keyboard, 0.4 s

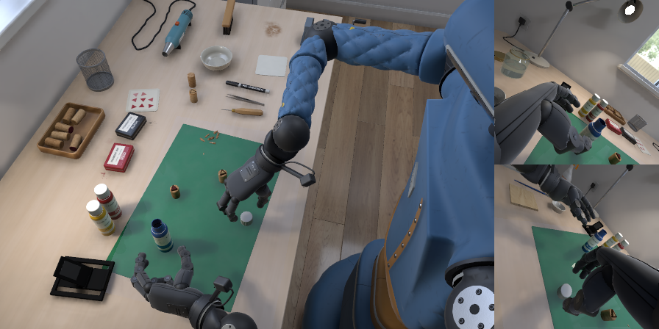R -9 801 455, 0 100 0, -92 0 -39, 50, tips 17 13 124, 27 81 125, 6 80 124, -13 40 67. L -174 758 319, -25 30 92, 96 0 26, 60, tips 17 -9 123, 27 -85 125, 6 -85 125, -13 -40 67. Camera 863, -1 81 58, 100 1 0

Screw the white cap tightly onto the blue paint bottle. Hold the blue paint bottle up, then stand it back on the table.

R> d1 f2 L> a2 f2 w3
